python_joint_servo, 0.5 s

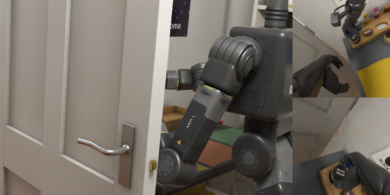R joints 65 -4 -70 49 41 -53 27, 607 101 60, 1 1 -100, 88 47 1, 46, tips 15 15 124, 24 74 126, 6 76 126, -10 43 56, -22 42 51. L joints 12 18 -10 127 9 -98 22, 418 222 101, 0 0 -100, -100 -7 0, 57, tips 15 -11 124, 24 -83 125, 6 -83 126, -10 -40 66, -21 -39 60. Torso joints 351. Base. Camera -520 1343 537, 57 -80 -20, -80 -59 8
right.servo_j([1.126, -0.068, -1.224, 0.859, 0.718, -0.925, 0.463])
right.gripper.move(0.046)
right.move_thumb(0.015, 0.015, 0.124)
right.move_index(0.024, 0.074, 0.126)
right.move_middle(0.006, 0.076, 0.126)
right.move_ring(-0.010, 0.043, 0.056)
right.move_little(-0.022, 0.042, 0.051)
left.servo_j([0.206, 0.320, -0.179, 2.209, 0.162, -1.710, 0.384])
left.gripper.move(0.057)
left.move_thumb(0.015, -0.011, 0.124)
left.move_index(0.024, -0.083, 0.125)
left.move_middle(0.006, -0.083, 0.126)
left.move_ring(-0.010, -0.040, 0.066)
left.move_little(-0.021, -0.039, 0.060)
torso.move(0.351)
base.move(0.000, 0.000, 0.000)

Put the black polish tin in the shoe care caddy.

right.servo_j([1.127, -0.065, -1.238, 0.858, 0.724, -0.916, 0.471])
right.gripper.move(0.031)
right.move_thumb(0.017, 0.033, 0.121)
right.move_index(0.023, 0.066, 0.124)
right.move_middle(0.006, 0.066, 0.123)
right.move_ring(-0.010, 0.043, 0.055)
right.move_little(-0.021, 0.041, 0.051)
